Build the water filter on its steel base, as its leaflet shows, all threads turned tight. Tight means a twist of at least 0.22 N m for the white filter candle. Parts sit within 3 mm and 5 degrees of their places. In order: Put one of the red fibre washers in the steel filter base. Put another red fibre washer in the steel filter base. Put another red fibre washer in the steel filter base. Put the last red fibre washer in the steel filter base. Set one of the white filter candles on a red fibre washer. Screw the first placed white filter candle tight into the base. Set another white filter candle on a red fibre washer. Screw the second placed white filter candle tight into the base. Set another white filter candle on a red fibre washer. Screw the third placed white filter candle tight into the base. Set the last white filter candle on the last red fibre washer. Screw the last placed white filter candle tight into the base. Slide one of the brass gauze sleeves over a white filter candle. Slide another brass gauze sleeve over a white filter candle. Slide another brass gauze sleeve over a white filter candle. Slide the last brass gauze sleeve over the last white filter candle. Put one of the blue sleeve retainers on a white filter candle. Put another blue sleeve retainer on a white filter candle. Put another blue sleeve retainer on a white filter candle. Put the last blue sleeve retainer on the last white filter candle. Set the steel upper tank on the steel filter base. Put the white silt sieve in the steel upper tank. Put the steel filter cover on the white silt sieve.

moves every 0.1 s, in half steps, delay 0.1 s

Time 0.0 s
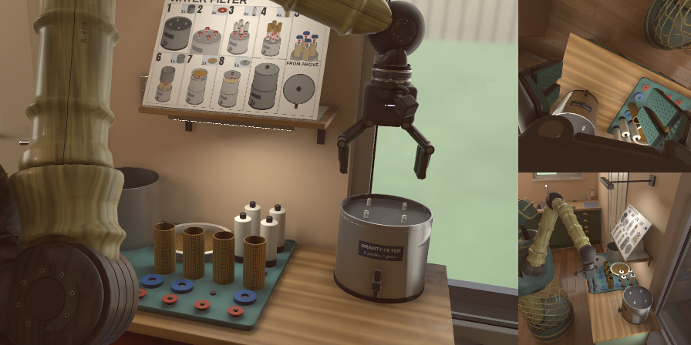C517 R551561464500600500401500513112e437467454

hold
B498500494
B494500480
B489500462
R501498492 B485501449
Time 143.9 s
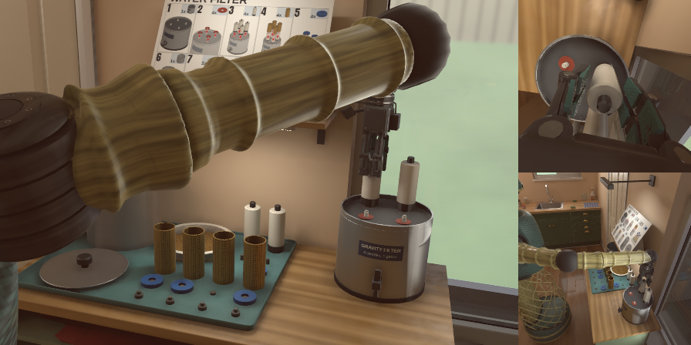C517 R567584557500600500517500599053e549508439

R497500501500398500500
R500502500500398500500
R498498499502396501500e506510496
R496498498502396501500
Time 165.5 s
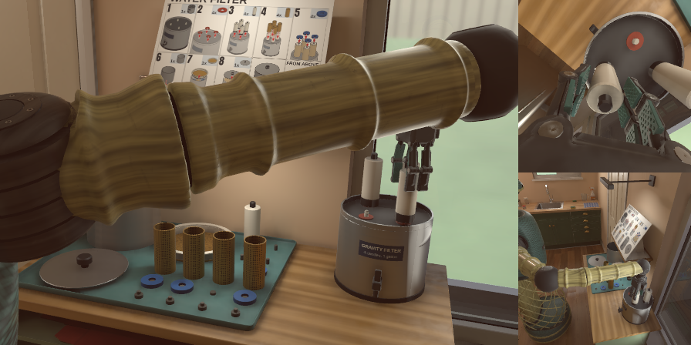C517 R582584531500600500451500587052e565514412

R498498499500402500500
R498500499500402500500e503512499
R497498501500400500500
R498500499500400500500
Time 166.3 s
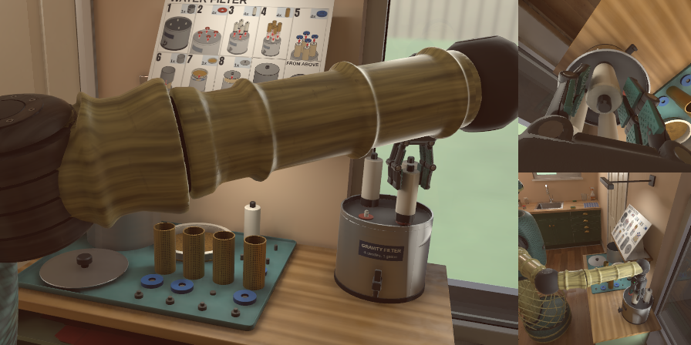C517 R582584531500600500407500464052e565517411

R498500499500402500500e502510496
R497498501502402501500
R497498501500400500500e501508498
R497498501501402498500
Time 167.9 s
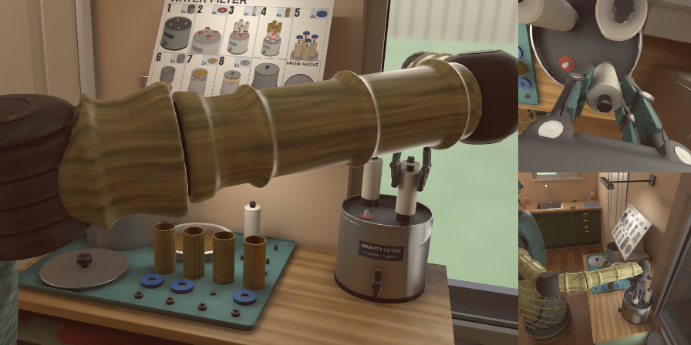C517 R581584531500600500593500462041e566520411

R498500499500500500497
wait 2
R498500499500528500500e501504498
R498500499500558500500
R498500499500578500500e500498500
R498500499500592500500
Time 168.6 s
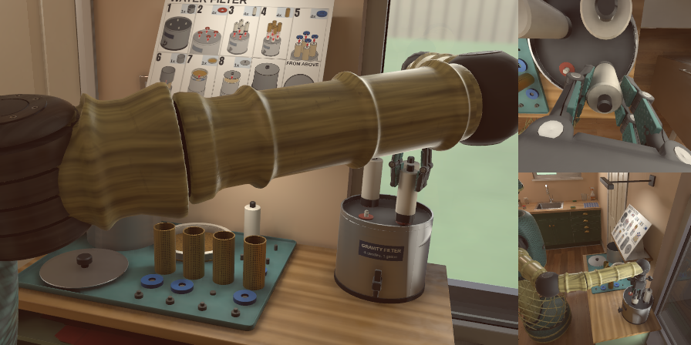C517 R581584531500600500578500437041e566520411

R498500499500598500500e500496500
R498500499500600500500
R498500499500600500500e500496500
R498500499498602499500
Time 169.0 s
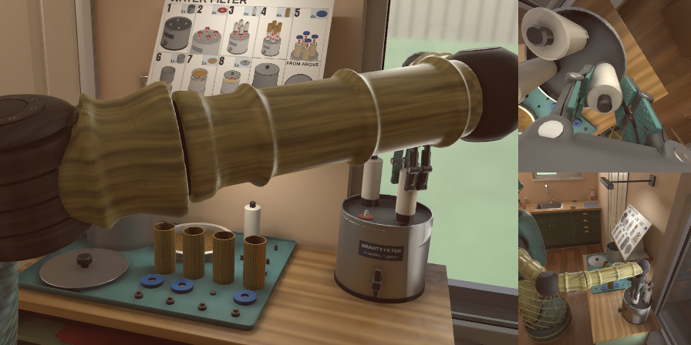C517 R581584531500600501514501401041e566519411

R498500499498602499500e498496504
R498500499500600500500
R498500499500600500500e500500500
R498500499500600500500
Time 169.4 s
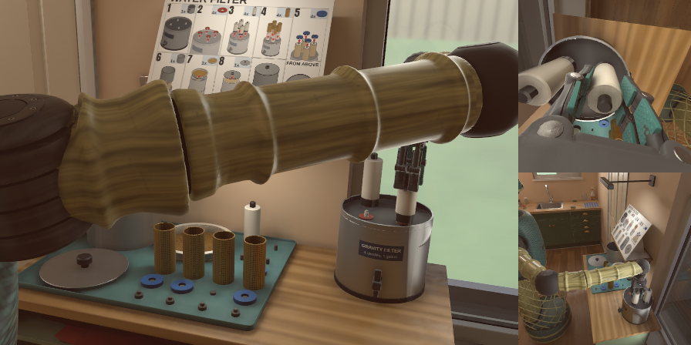C517 R581584531500600501441501419041e566518411

R498500499499600502500e499496502
R498500499499600502500
R498500499498600499500e498496504
R498500499498600499500
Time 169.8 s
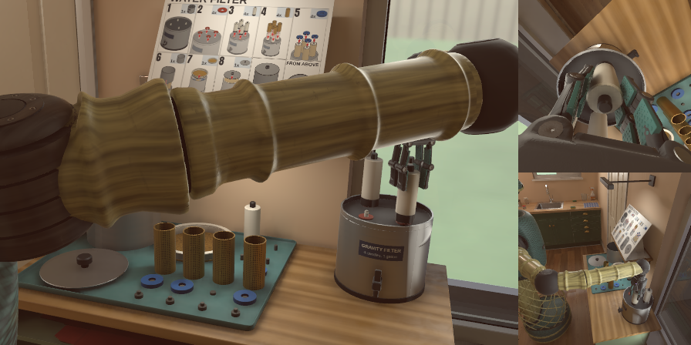C517 R581584531500600501402501483041e565517411

R498500499500602500500e499494502
R498500499500600500500
R498500499499600502500e498496504
R498500499499600502500
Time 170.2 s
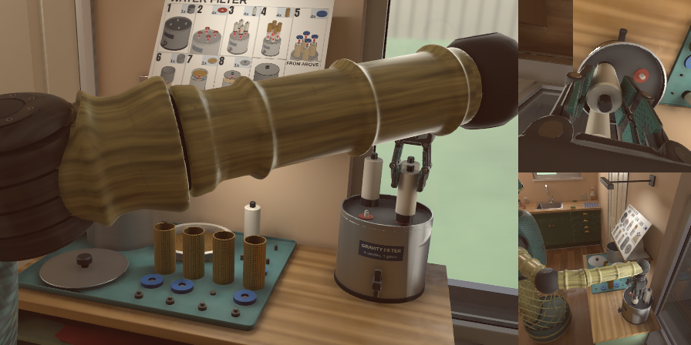C517 R582584531500600500423500564041e565515412

R498500499500600500500e500498500
R498500499500600500500
R498500499500600500500
R498500499500602500500e498490499
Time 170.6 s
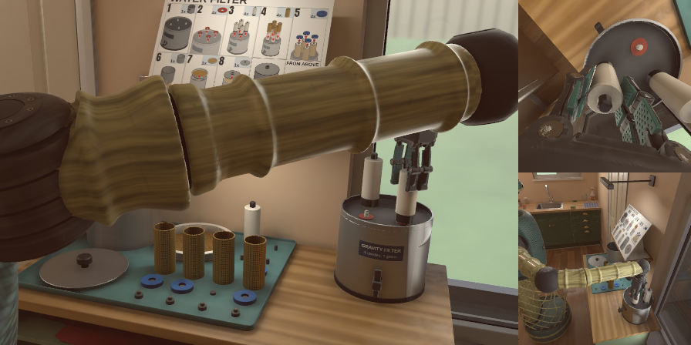C517 R582584531500600500489500599041e565513412

R498500499500602500500
R497500501500600500500e498496504
R497500501500600500500
R497500501500600500500e498494499
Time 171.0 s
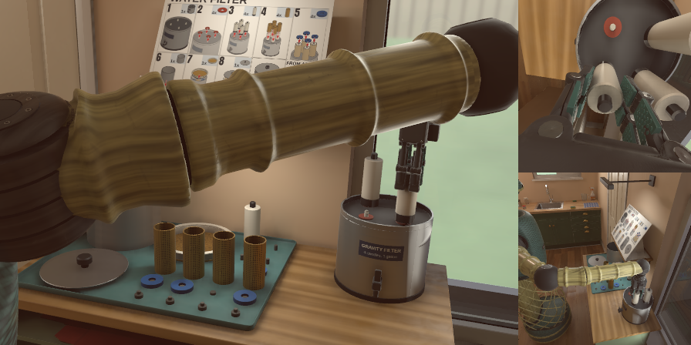C517 R582584531501600500554499584041e564512412

R497500501500598500500e495482506
R497500501500582500500e490470507
R497500501500558500500
R497500501500534500500
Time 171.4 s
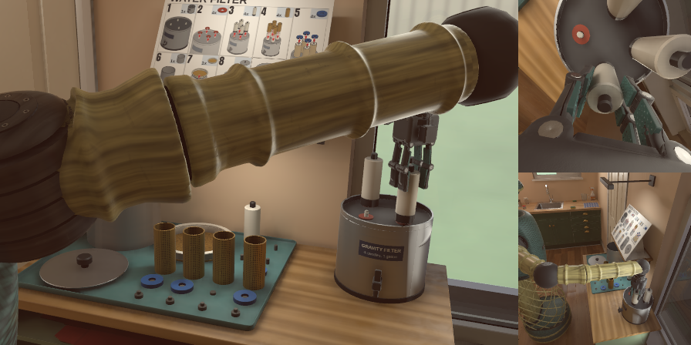C517 R582584531501600500596499529041e563507413

hold
hold
R497498501500498500511
hold
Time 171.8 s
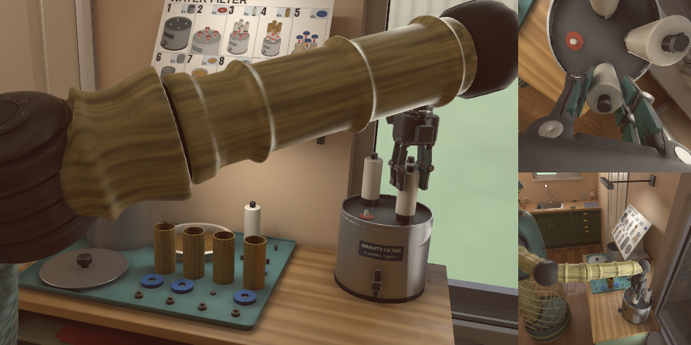C517 R582584531501600500597499523041e563507413

hold
R498500499500500500500
hold
R500498500500476500500
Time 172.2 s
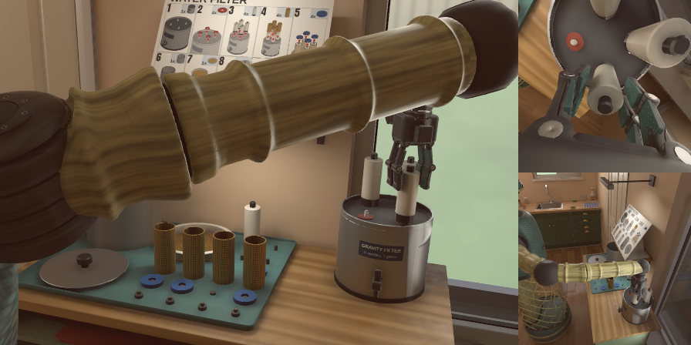C517 R581584531500600500597499526053e563507413

R500498500500442500500e503508499
R498498499500418500500
R498498499500404500500e503510497
R497498501500398500500
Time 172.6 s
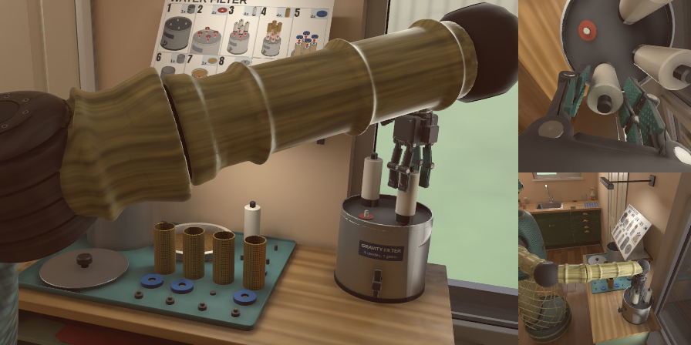C517 R582584531500600500561500579053e563508413

R497500501500398500500e503514497
R497498501500398500500
R498500499500400500500e503512497
R498498499500400500500
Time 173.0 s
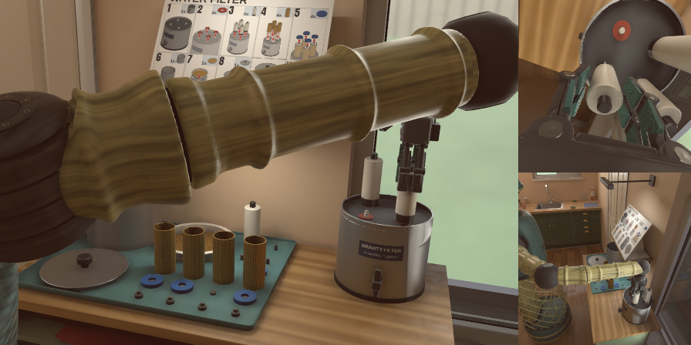C517 R581584531500600500498500600053e564511413

R498500499500402500500e502510495
R497498501500402500500
R498498499500402500500e503510499
R500498500500402500500
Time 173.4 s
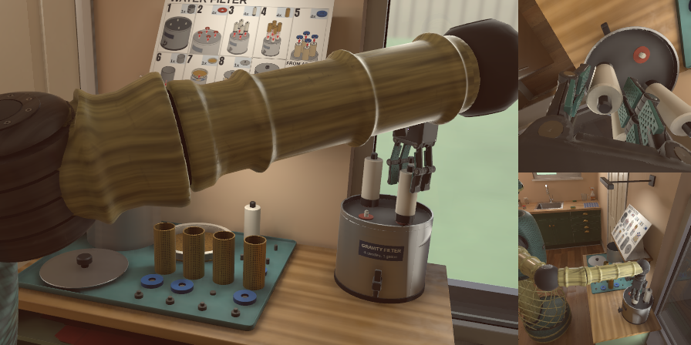C517 R581584531500600500430500571053e564513412

R498500499500402500500e502508496
R498498499500402500500
R498498499500402500500e502508496
R497498501502402501500
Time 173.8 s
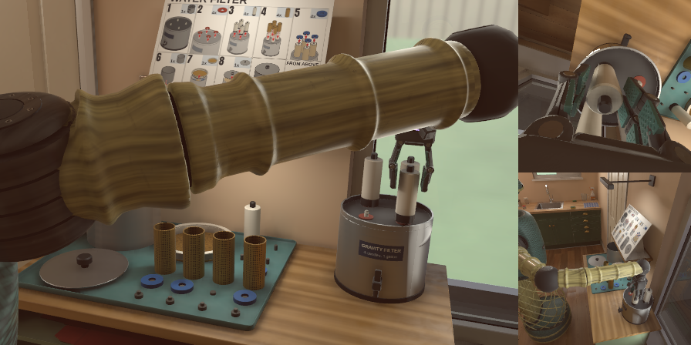C517 R581584531500600500400500504053e565514412

R498500499502402501500e503512497
R500498500501402498500
R500500500501402498500e502508501
R497498501500400500500
